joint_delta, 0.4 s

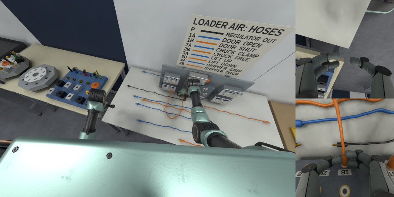R joints 23 4 66 1 -78 -77, 585 -280 48, 20 -5 -98, 24 97 0, 6, tips 0 -13 130, 12 8 131, -12 11 131. L joints -6 11 116 -4 -110 1, 369 340 126, 0 26 -97, -100 -3 0, 22, tips 0 20 129, 12 -19 130, -12 -19 131. Torso joints 862. Base. Camera 115 5 787, 50 3 -86, 6 -100 0

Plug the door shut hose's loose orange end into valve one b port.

R528503464503516497494t500520485i500484489m500482488 L504497496497500498500t500501500i500499500m500500500 B500500500
